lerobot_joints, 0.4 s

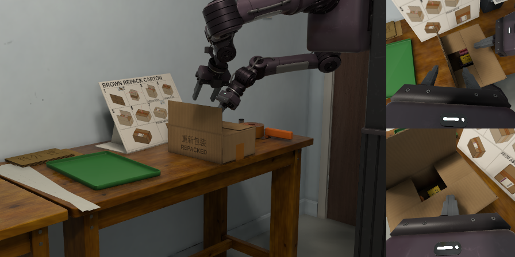R joints 28 27 -50 86 -39 -29 42, 536 4 125, 39 52 -76, 80 -60 0, 0. L joints 64 60 -84 121 -49 -37 97, 484 152 235, 51 -20 -84, -54 -83 -14, 60. Torso joints 836. Base. Camera -504 1735 520, 54 -82 -21, -84 -55 0
{"right_j1.pos": 27.8, "right_j2.pos": 26.7, "right_j3.pos": -49.9, "right_j4.pos": 85.8, "right_j5.pos": -38.7, "right_j6.pos": -28.5, "right_j7.pos": 42.2, "right_grip.pos": 0, "left_j1.pos": 63.7, "left_j2.pos": 60.2, "left_j3.pos": -84.0, "left_j4.pos": 120.8, "left_j5.pos": -48.6, "left_j6.pos": -36.7, "left_j7.pos": 96.8, "left_grip.pos": 55, "t1.pos": 836.2, "forward.pos": 0.0, "left.pos": 0.0, "turn_left.pos": 0.0}

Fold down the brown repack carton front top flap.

{"right_j1.pos": 27.8, "right_j2.pos": 26.5, "right_j3.pos": -50.2, "right_j4.pos": 85.0, "right_j5.pos": -38.8, "right_j6.pos": -28.7, "right_j7.pos": 42.1, "right_grip.pos": 0, "left_j1.pos": 55.0, "left_j2.pos": 54.4, "left_j3.pos": -83.7, "left_j4.pos": 121.5, "left_j5.pos": -49.6, "left_j6.pos": -51.5, "left_j7.pos": 121.8, "left_grip.pos": 55, "t1.pos": 835.9, "forward.pos": -0.1, "left.pos": 0.0, "turn_left.pos": 0.0}
